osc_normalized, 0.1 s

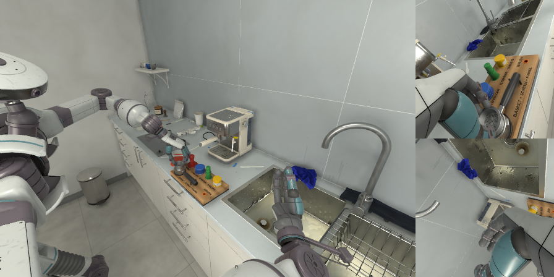R 681 -590 325, 52 48 70, 47 53 -71, 36, tips 21 30 153, 34 86 155, 9 86 155. L 631 5 111, 1 0 -100, -77 64 -1, 35, tips 22 -30 154, 34 -85 154, 9 -85 154. Base. Camera 217 -811 696, 55 71 -45, 77 -63 -5

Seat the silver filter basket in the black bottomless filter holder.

[0.000, 0.000, 0.000, 0.000, 0.000, 0.000, 0.40, 0.000, 0.000, 0.000, 0.000, 0.000, 0.000, 0.000, 0.000, 0.000, 0.000, -0.002, -0.024, 0.000, 0.000, 0.000, 0.41, -0.001, -0.004, -0.007, 0.000, 0.000, 0.000, 0.000, 0.000, 0.000, 0.000, 0.000, 0.000]
